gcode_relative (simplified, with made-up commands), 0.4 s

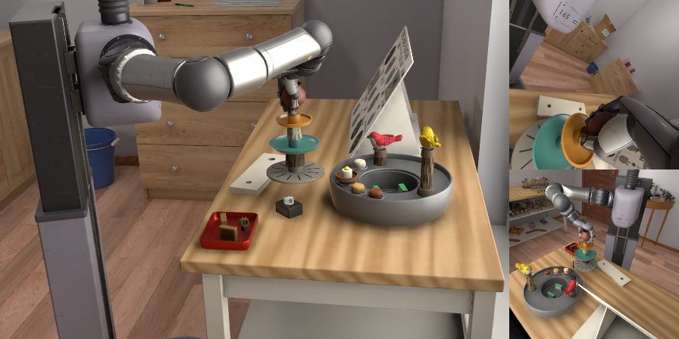R 398 -127 215, 2 8 -100, -21 97 7, 18, tips 13 22 104, 18 50 105, 4 56 105, -11 49 102. Base. Camera 111 -1516 672, 13 91 -39, 99 -16 -5

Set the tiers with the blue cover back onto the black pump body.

G91 G1 X-10.7 Y-25.3 Z1.2 A0.0 B0.0 C0.0 S2.9
